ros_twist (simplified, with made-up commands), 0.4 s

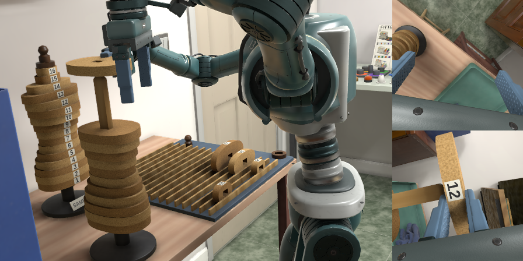R 464 57 472, 4 100 -2, 1 2 100, 21. L 316 327 468, 0 0 -100, 0 100 0, 110. Base. Camera 64 1143 654, 18 -94 -31, -98 -16 -8

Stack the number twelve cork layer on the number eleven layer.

right_twist: {linear: {x: 0.000, y: 0.001, z: -0.022}, angular: {x: 0.00, y: 0.00, z: 0.00}}
right_gripper: {position: 0.000}
left_twist: {linear: {x: 0.000, y: 0.000, z: 0.000}, angular: {x: 0.00, y: 0.00, z: 0.00}}
left_gripper: {position: 0.110}
cmd_vel: {linear: {x: 0.000, y: 0.000}, angular: {z: 0.000}}
